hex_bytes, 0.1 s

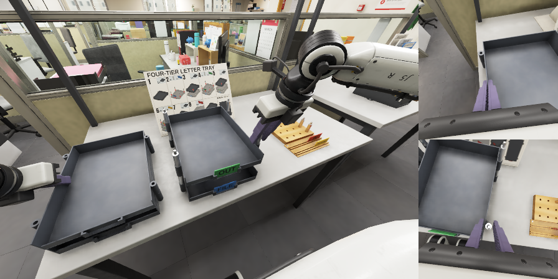R 160 299 354, -12 95 29, 92 0 39, 28. L -449 386 248, -23 81 54, 92 0 39, 3. Base. Head -21 41. Camera 457, 0 66 75, 100 0 0

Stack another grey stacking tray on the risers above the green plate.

7F58017F1800800800C7480F8027EA800800800FFF800800800800800
